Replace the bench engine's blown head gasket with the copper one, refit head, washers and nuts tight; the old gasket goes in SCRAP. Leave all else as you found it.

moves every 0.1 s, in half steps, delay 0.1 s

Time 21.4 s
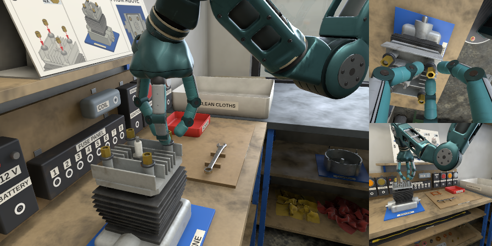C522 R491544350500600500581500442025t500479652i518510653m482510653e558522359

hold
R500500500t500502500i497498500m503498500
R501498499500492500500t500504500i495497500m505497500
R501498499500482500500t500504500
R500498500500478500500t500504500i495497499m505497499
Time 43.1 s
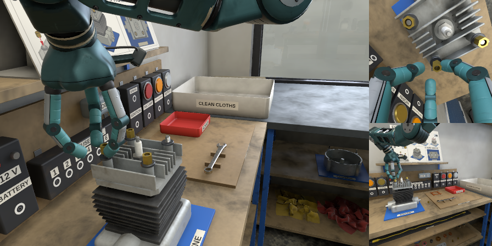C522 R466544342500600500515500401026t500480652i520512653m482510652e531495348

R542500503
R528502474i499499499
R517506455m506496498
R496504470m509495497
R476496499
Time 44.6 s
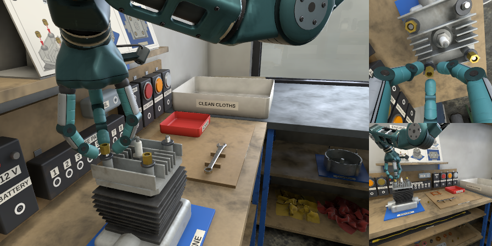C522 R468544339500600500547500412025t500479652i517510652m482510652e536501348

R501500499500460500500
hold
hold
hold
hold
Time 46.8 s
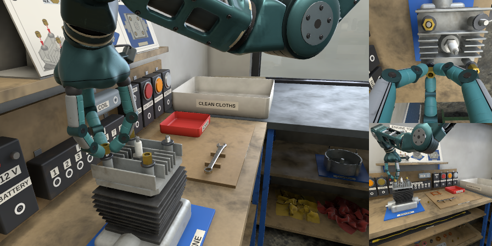C522 R468544340500600500561500421011t500487653i512507653m488507653e538504349

hold
Rm524486483
hold
hold
hold
hold
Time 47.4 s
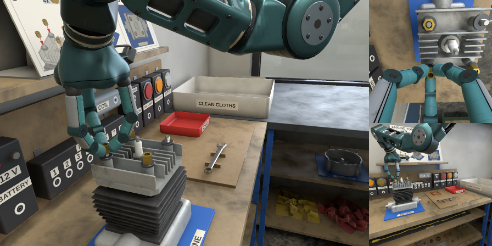C522 R468544340500600500561500421007t500489652i510506652m489506652e538504349

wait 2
R501498499
R501496499
R501494499
R501494499
R500484500m523486483
R500474500
R500480500
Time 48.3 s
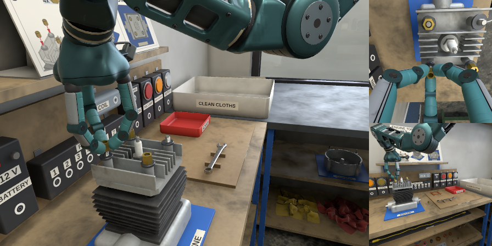C522 R468541339500600500561500421007t500489652i510506652m489506652e537503349

hold
Ri478486483m523486484
Rm523486484
R501498504
R513492524500502500500
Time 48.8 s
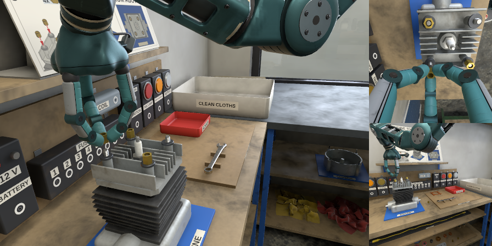C522 R468540340500600500561500421007t500489652i510506651m489506652e537503349

R527488547500506500500
R543490571500510500500
R557496590500512500500t500521488i476486482m524485482
R565500596500512500500t500524485i474484478m527483478
R570506592500512500500t500526483i471482475m530481475
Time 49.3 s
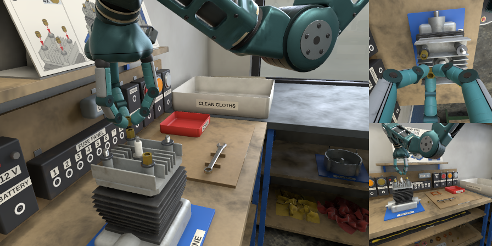C522 R479538356499600500555500417007t500489652i510506651m489506652e545514359

R574522582501512499500t500527482i470482473m531481473
R572542572501512499500i470482474m531481473
R568562562501512499500i470482474m531481473
R561576555501512499500t500525484i472483477m529482476
R550590541500512497500t500519489i478487484m523485484
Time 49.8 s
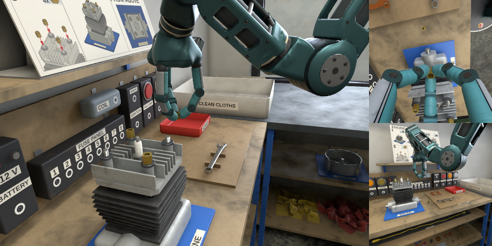C522 R498548376499600500545500411006t500489652i510506651m490506652e564526369

R538602530501512499500m523485484
R524608518500512500500t500521488i477486482m524484482
R513612510500514500500t500523486i474484479m527482478
R507614504500514500500t500526483i471483475m530481474
R504610501501512501500t500527482i470482474m531480473
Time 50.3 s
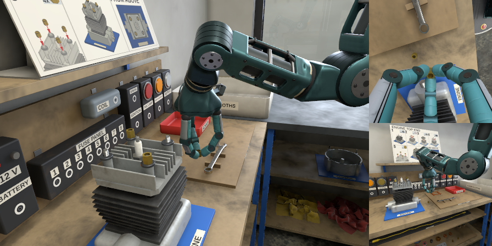C522 R506577382501600500534499406007t500489652i510506651m489506652e576530371

R503584500i470482474m531480473
R501554501i470482474m531480473
R500530500i470482474m531480473
R500518500t500525484i472483477m529482476
R500508500t500519489i478487484m522485484
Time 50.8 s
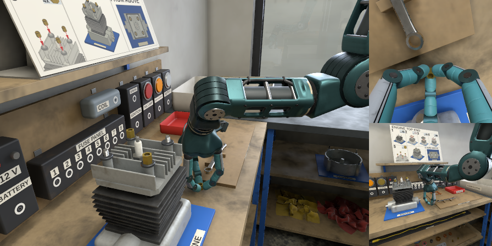C522 R506594382500600500530500405006t500489652i510506651m490506652e577530371

Rm522485484
Rt500521488i477486482m524484482
Rt500520489i478486484m523485483
Rt500515492i483489489m517488488
Rt500505498i494496497m506496497
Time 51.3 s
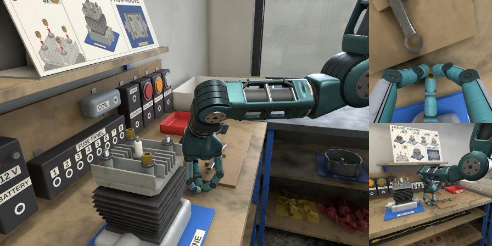C522 R506595382500600500530500405007t500489652i510506651m489506652e577530371

Rt500499500i501500500m499500500
Rt500499500
Rt500498499i501501499m499501499
Rt500498499i501501499m499501499
R500500500t500493500i505503500m495503500
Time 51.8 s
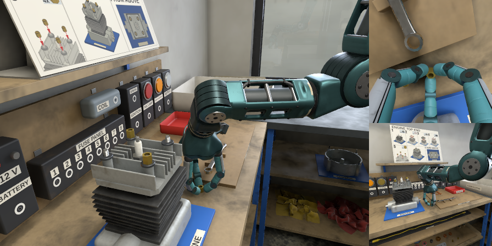C522 R506595382500600500530500405012t500487652i513507651m487507652e577530371

R500488500t500491500i506504500m494503500
R500470500t500493501i505503501m496502501
R499442499500494500500t500497501i502501501
R499418499500484500500
R496398499500478500500t500501500
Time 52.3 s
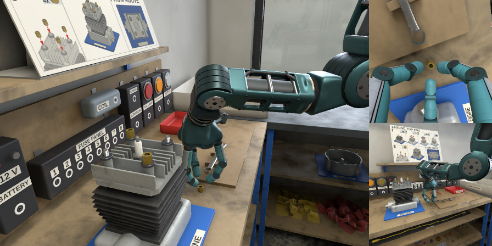C522 R506583382499600500536500407026t500478653i518510652m482510653e578530371

R494386497499474499500
R487382493499474499500
R476386487501478499500
R459396473501486499500
R445408462
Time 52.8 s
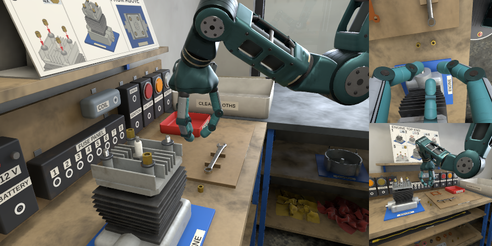C522 R499550378500600500554501416025t500479653i518510652m482510653e568527370

R431422451499500499500
R422438439499504499500
R419462428500512500500
R421480424500516500500
R438498438499516501500
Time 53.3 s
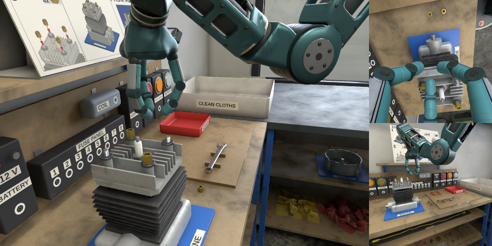C522 R480539362501600500548500412025t500479653i518510652m482510653e544513360

R459508456499512501500
R480510477
R494502494500502503500
R501500501
hold
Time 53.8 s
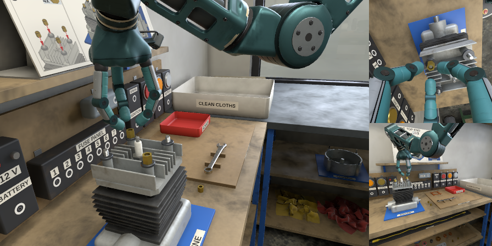C522 R474540356500600500543500409025t500479653i518510652m482510653e540509357

R500502500
R500512500
R500524500
R501526501
R503522500
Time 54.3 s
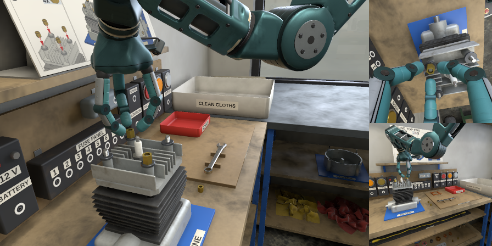C522 R474544356500600500543500410025t500479653i518510652m482510653e541510357

R520512500
R533504496
R516500482
R487500470
R466498480
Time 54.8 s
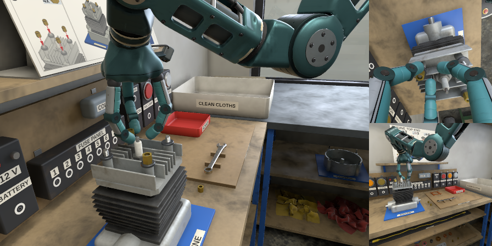C522 R478546354500600501542501409027t500476654i518510652m482510653e543511356

R453498490
R456502510t500506498
R473502530
R500498542t500501500
R519498549
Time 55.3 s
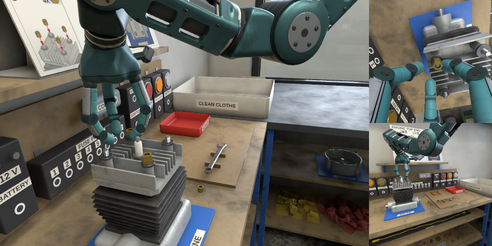C522 R471545357500600500542500409028t500480652i523513654m482510653e539508357

R533500538i493496497
R540502511
R534502480i499499500
R531504457501500496500t500499500
R520504449i501500501m506496498
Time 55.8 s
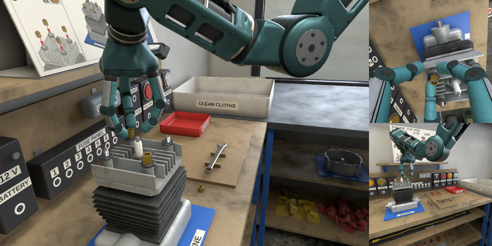C522 R477546358500600500542500409027t500480653i517510652m479512654e545513358

R491496460m505497498
R467496482m501499499
R449498494t500505498
R452502511t500508498
R472502528
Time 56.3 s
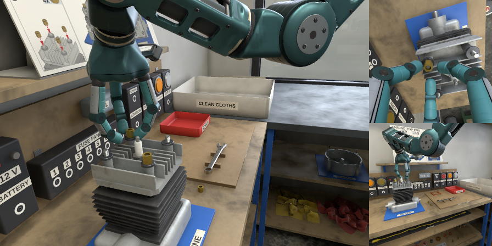C522 R471546354501600500542500409026t500479652i519511653m483510652e538507355

R499498538t500501500
R520498548t500499500i494497498
R534500540i492495497
R540502514
R532502482i499499499
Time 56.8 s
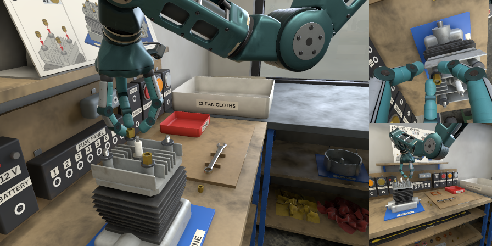C522 R475545362498600500542500409028t500479652i517510652m478513654e543512359

R530504456i501500500m505497499
R518502448m507496498
R493496459m505497499
R467498482m501499500
R449500494
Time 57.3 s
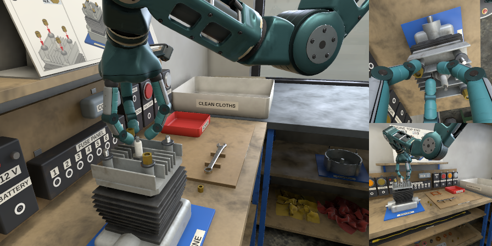C522 R475545353500600500541500409027t500475654i518510652m483510653e542510355

R451502510t500508498
R470502527t500504499
R500498540t500501500
R521500549t500499500i495497499
R534500542i493496498
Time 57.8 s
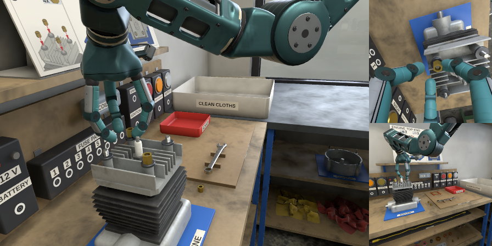C522 R472545358500600501542500409026t500480652i521512653m482510653e539509358

R538502515
R532502482i499499500
R530504456m505497498
R518504448m507496497
R493496459i501500500m505497498
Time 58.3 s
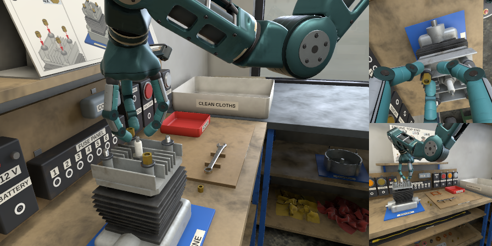C522 R478545354500600501542501409027t500476653i518510653m482510652e544512357

R467496482m501499499
R449500494
R452502511t500508498
R470502527t500504499m499500501
R500498537t500501500
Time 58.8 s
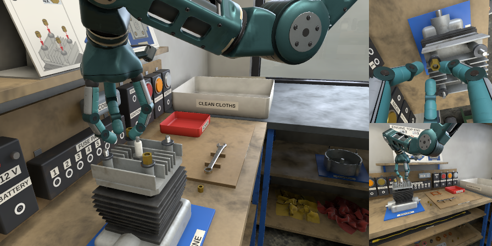C522 R469545354501600500542500409028t500480652i523513654m483510652e538506356

R523500548t500499500i494497498
R534500542i492496498
R538502515
R532502482i499499500
R530504456m505497498
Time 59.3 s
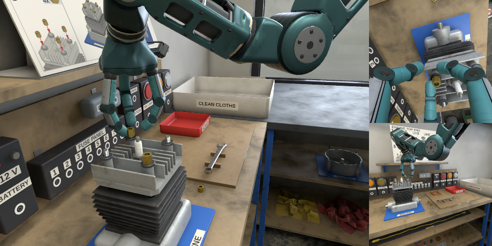C522 R476545359499600500541500409029t500479652i517510652m476514655e543512359

R518504448i501501500m508495497
R493496459
R467496482m501499499
R449500494
R451502510t500507498
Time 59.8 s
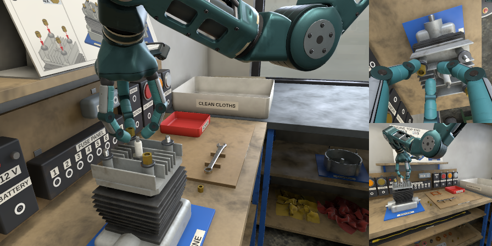C522 R472545354500600500542500409025t500478653i518510652m483510652e540508355

R470502527
R499498538t500501500
R520498548m500500501
R534500542t500499500i492496498
R538502515
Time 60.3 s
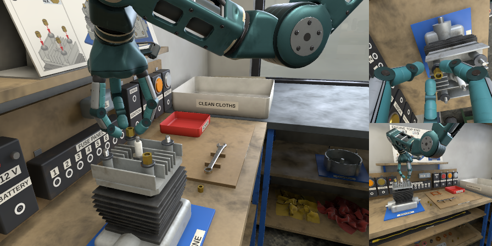C522 R474545361500600500542500409026t500480652i519511653m482510653e541510359

R532502482i499499500
R531504455m505497498
R520504446m507496497
R493496459m505497497
R467496482m501499499
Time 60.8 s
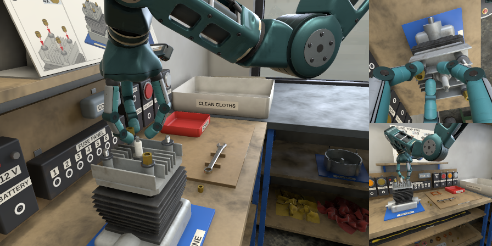C522 R478545353500600501541501409027t500474654i517510652m483510652e543511356

R449500494t500505498
R451502510t500508498m499501501
R470502527
R500498540t500501500
R521498549t500499500
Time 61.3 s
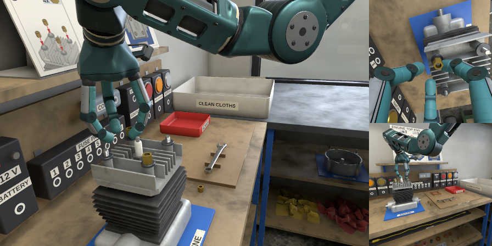C522 R470545356501600500542500409029t500481652i524514654m482510652e538507357

R534500542i493496497
R538502515
R532502482i499499500
R528504457m506497498
R510504465m508495497
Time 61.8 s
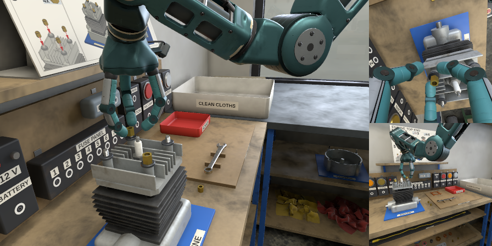C522 R477545358500600500542500409028t500479652i518510652m478513654e544513358

R482496490
R477496506m501499500
R484502507
R493504501
hold
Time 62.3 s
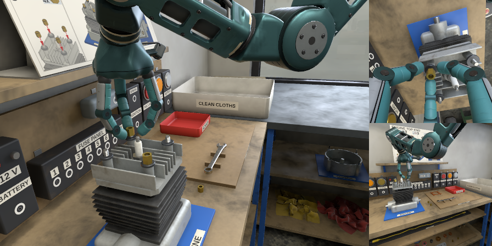C522 R474545357500600500542500409024t500479652i518510653m482510653e541510357

hold
hold
R503498500
R501498501
hold
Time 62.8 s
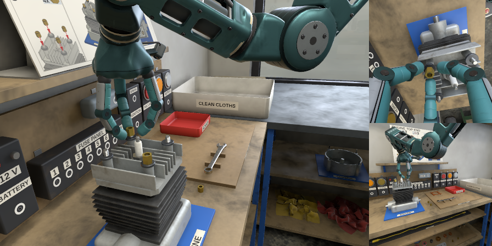C522 R475544356500600500542500409025t500479652i518510653m482510653e541510357

hold
hold
hold
R521500499
R534500494
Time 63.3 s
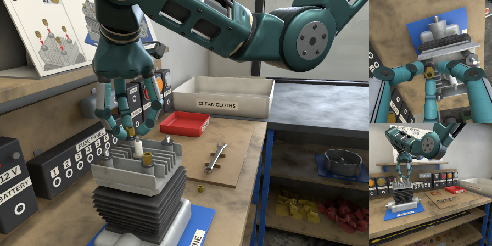C522 R476544356500600500542500409025t500479652i518510653m482510653e542511357

R517500483
R489500472
R466500477
R450498490
R452500509t500507498
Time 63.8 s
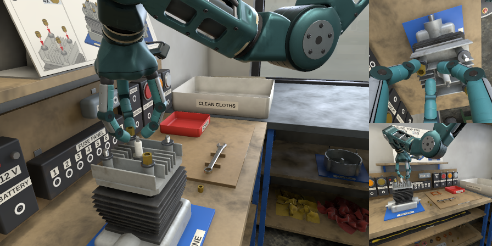C522 R474544353500600500542500409027t500476653i518510653m482510653e540508355

R472502528
R500500540t500501500
R520498548
R534498537i494496497
R540500511
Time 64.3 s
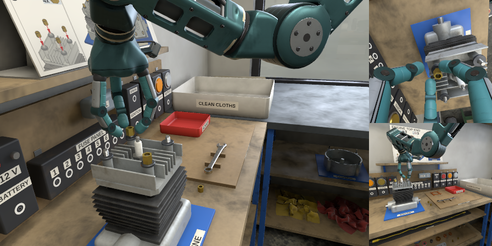C522 R474544361499600500542500409026t500480652i518511653m481511653e541510359

R534502480i499500499
R531504457
R515502453m509495497
R490496462i501500501
R466498483m501499500
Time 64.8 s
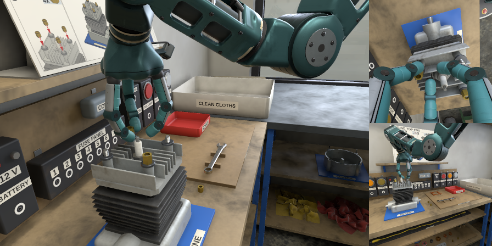C522 R479544353501600501541501409027t500476654i518510652m483510652e543511356

R448500493
R448502507t500506498m499501500
R469502523t500505498
R500498537t500501500
R523496548
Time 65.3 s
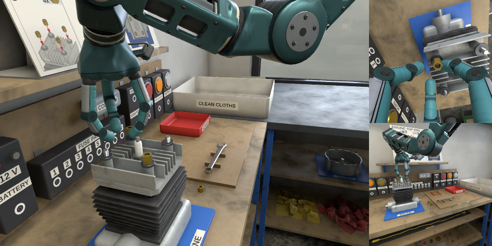C522 R470544355501600500542500409028t500481652i523513654m482510652e538507357

R535500541i493496497
R540500514t500499500i496498498
R535502482
R531504457i501500500m507496498
R514502452m510494497
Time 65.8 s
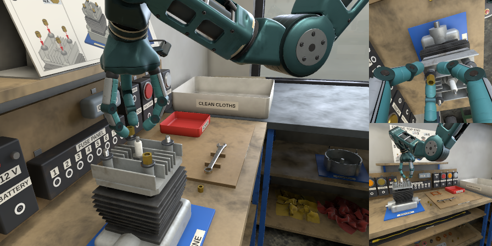C522 R478544357500600500542500409027t500479652i517510652m479512653e544513358

R489498460m505497498
R466498483m501499500
R449500494t500505499
R448502507t500507498m499501501
R469502523
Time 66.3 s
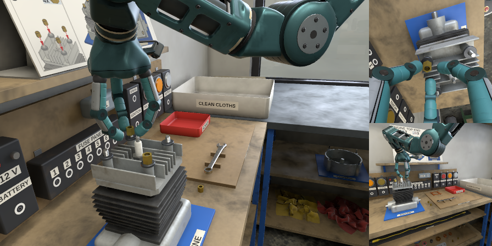C522 R470544354501600500542500409026t500480652i520511653m483510653e538507355

R500498537t500501500
R523496548t500499500
R537500542i494497499
R540502517
R535502484i499499500
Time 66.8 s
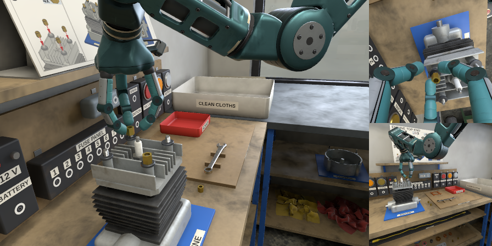C522 R476543361498600500541501409030t500479652i518510653m475515655e543511359

R530504459m507496497
R508504466m510494496
R479496490
R477498506m501499500
Rm499501501
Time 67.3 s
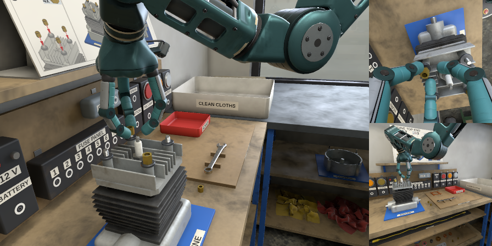C522 R475544356500600501542501409024t500479652i518510652m484510652e541510357

hold
hold
hold
hold
R499498501t500505500i496497500m504497500
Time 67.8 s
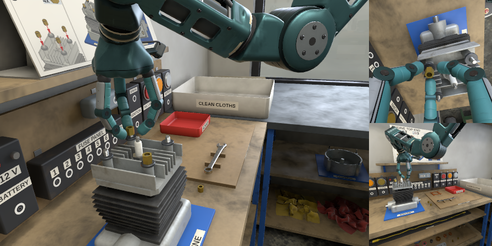C522 R475544356500600500542500409025t500479652i518510652m482510653e541510357

R497498503
Rt500505500m505497500
Rt500505500i495497500m505497500
Rt500505500i495497500m505497500
Rt500505500m505497500
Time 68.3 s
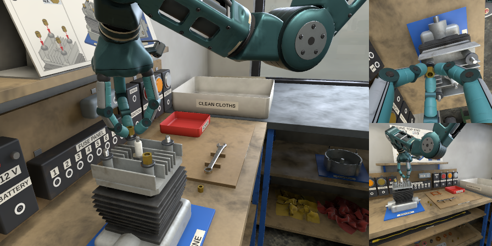C522 R474544356500600500542500409011t500486653i512507653m488507653e541510357

Rt500500499i495497500m501499500
Rt500511494i487493492m514492491
Rt500521487i475486481m526485480
Rt500525485i471483475m531482475
Rt500520489i477486482m525485482
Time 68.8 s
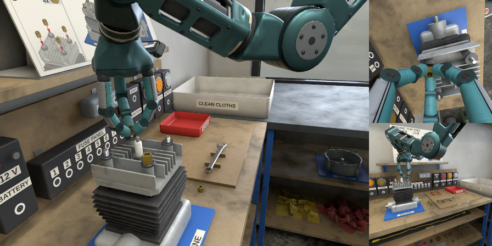C522 R474544356500600500542500409007t500487652i509505652m490506652e541510357

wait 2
Rm525485482
hold
R500496500
R500494500
R500490500
R500480500t500522487i474485479m527483478
R500470500t500525484i471483475m530482474
R503480500t500520489i477486483m524485482
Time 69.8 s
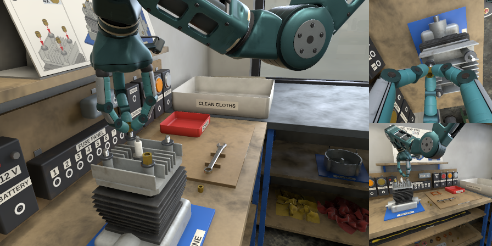C522 R474540356500600500542500409007t500488652i509505652m490506652e540509357

Rm524485482
Rm524485482
Ri477486482m524485482
hold
hold
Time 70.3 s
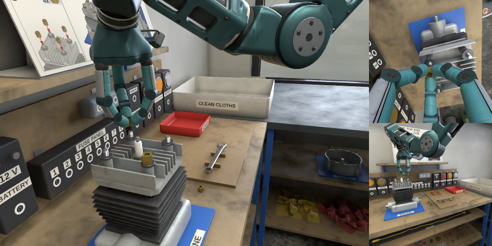C522 R474540356500600500542500409007t500487652i509505652m490506652e540509356

R501500501
R500502503
R497502503
hold
Rm524485482
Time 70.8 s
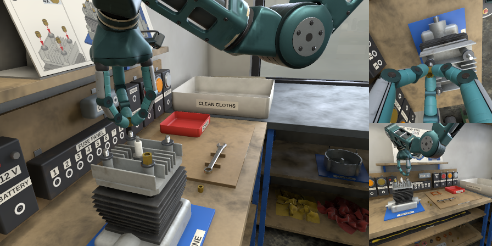C522 R474540357500600500542500409007t500487652i509505652m490506652e540508357

Rm524485482
R503496511m524485482
R507488538500504500500m524485482
R513492566500510500500m524484482
R519508592500512500500m524484482
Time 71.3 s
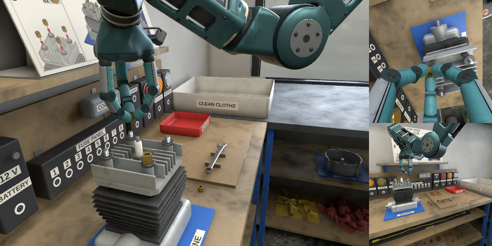C522 R476538364500600500539500408007t500487652i509505652m490506652e540510360

R524532603500512500500m524484482
R526556596500514500500m524484482
R524578581500514500500i477486482m524484482
R521598561500514500500i477486482m524484482
R514610540500512500500t500522487i474484479m527483479
